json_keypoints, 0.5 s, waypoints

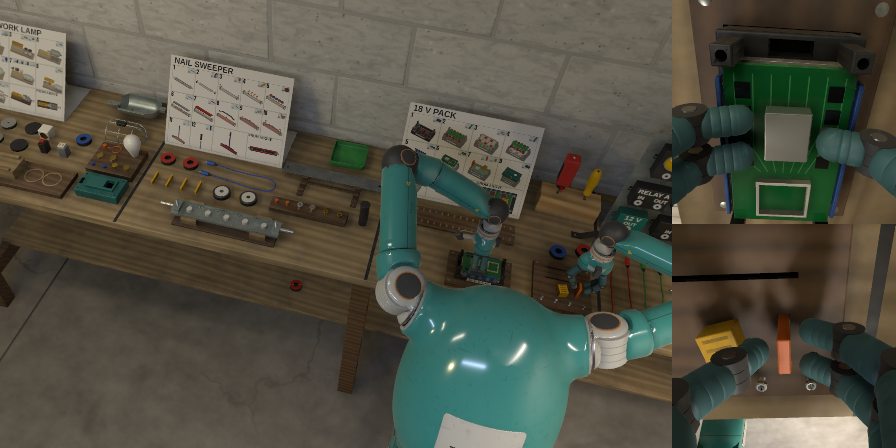R 388 -272 58, 0 0 -100, 2 -100 0, 18, tips 0 -18 146, 12 17 147, -12 17 147. L 385 31 53, 0 -1 -100, 100 0 0, 33, tips 0 26 129, 12 -24 131, -12 -24 131. Base. Camera -785 262 1485, 64 11 -76, 23 -97 6
{"right": {"points": [388.0, -272.4, 177.6, 387.7, -253.2, 57.7, 388.4, -291.0, 57.6], "thumb": [0.0, -17.9, 145.7], "index": [11.5, 17.1, 146.7], "middle": [-11.5, 17.0, 146.5]}, "left": {"points": [385.4, 32.3, 172.8, 411.5, 31.4, 52.7, 358.5, 31.2, 52.9], "thumb": [0.0, 26.1, 129.2], "index": [11.5, -24.0, 130.6], "middle": [-11.5, -24.0, 130.7]}, "base": [0.0, 0.0, 0.000]}

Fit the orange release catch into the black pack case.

{"right": {"points": [387.9, -272.5, 177.9, 387.8, -262.1, 57.9, 388.2, -282.1, 57.8], "thumb": [0.0, -7.4, 145.7], "index": [11.5, 7.2, 146.8], "middle": [-11.5, 7.2, 146.6]}, "left": {"points": [386.2, 31.9, 173.1, 411.8, 31.3, 52.8, 358.0, 31.2, 53.4], "thumb": [0.0, 26.0, 129.3], "index": [11.5, -24.3, 130.7], "middle": [-11.5, -24.3, 130.7]}, "base": [0.2, -0.4, 0.000]}
